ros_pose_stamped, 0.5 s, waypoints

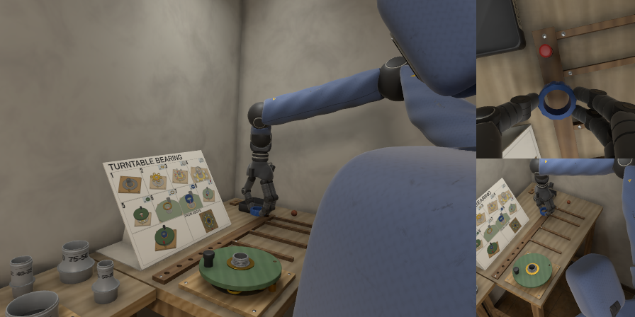R 894 -97 66, 0 0 -100, -91 -41 0, 47, tips 0 -35 176, 15 35 178, -15 35 178. Base. Camera -158 345 417, 94 -32 -15, -32 -95 4
pose: {position: {x: 0.8940, y: -0.0967, z: 0.0661}, orientation: {x: 0.841, y: -0.541, z: 0.000, w: 0.002}}
gripper: {position: 0.0470}
thumb: {thumb_x: 0.0000, thumb_y: -0.0346, thumb_z: 0.1763}
index: {index_x: 0.0152, index_y: 0.0351, index_z: 0.1782}
middle: {middle_x: -0.0152, middle_y: 0.0348, middle_z: 0.1780}
base: {forward: 0.0000, left: 0.0000, turn_left: 0.000}

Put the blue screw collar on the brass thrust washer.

pose: {position: {x: 0.8343, y: -0.0649, z: 0.1151}, orientation: {x: 0.939, y: -0.344, z: -0.003, w: 0.000}}
gripper: {position: 0.0320}
thumb: {thumb_x: 0.0000, thumb_y: -0.0149, thumb_z: 0.1704}
index: {index_x: 0.0152, index_y: 0.0182, index_z: 0.1742}
middle: {middle_x: -0.0152, middle_y: 0.0189, middle_z: 0.1740}
